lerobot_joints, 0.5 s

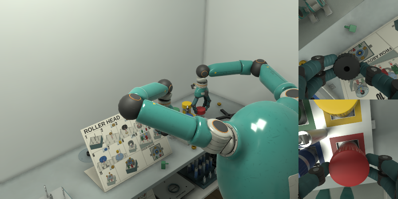R joints 100 48 -76 93 -84 88 -28, 493 -97 138, 2 0 -100, 6 -100 0, 49, tips 0 -33 145, 12 33 146, -12 34 146. L joints 119 82 -97 125 -71 78 124, 369 231 182, 0 1 -100, 48 88 1, 29, tips 0 23 145, 12 -24 146, -12 -23 146. Torso joints 472. Base. Camera -627 893 979, 76 -45 -46, -52 -85 -4
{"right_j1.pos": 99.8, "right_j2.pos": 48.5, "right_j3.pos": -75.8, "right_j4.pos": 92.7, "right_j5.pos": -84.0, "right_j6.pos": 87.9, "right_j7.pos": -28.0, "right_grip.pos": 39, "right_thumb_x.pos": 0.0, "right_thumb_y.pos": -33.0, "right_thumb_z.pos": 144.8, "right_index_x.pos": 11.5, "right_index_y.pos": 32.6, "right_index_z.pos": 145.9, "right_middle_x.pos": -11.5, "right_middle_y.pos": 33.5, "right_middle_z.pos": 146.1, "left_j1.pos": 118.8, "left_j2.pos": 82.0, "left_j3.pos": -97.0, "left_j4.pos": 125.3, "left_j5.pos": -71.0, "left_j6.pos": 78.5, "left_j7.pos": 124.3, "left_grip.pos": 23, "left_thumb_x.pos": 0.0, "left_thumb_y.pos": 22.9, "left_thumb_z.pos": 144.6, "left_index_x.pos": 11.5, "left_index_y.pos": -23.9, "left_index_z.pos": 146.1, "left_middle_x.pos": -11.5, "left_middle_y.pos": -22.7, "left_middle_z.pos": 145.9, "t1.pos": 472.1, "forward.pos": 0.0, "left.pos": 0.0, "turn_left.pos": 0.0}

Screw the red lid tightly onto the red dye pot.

{"right_j1.pos": 101.3, "right_j2.pos": 47.5, "right_j3.pos": -78.8, "right_j4.pos": 91.0, "right_j5.pos": -82.7, "right_j6.pos": 87.3, "right_j7.pos": 36.6, "right_grip.pos": 27, "right_thumb_x.pos": 0.0, "right_thumb_y.pos": -11.4, "right_thumb_z.pos": 138.9, "right_index_x.pos": 11.5, "right_index_y.pos": 14.9, "right_index_z.pos": 141.8, "right_middle_x.pos": -11.5, "right_middle_y.pos": 15.6, "right_middle_z.pos": 142.1, "left_j1.pos": 122.7, "left_j2.pos": 86.6, "left_j3.pos": -97.4, "left_j4.pos": 120.6, "left_j5.pos": -66.7, "left_j6.pos": 83.8, "left_j7.pos": 149.0, "left_grip.pos": 11, "left_thumb_x.pos": 0.0, "left_thumb_y.pos": 3.2, "left_thumb_z.pos": 137.0, "left_index_x.pos": 11.5, "left_index_y.pos": -5.3, "left_index_z.pos": 140.1, "left_middle_x.pos": -11.5, "left_middle_y.pos": -6.2, "left_middle_z.pos": 140.7, "t1.pos": 473.0, "forward.pos": 0.2, "left.pos": 0.1, "turn_left.pos": 0.0}
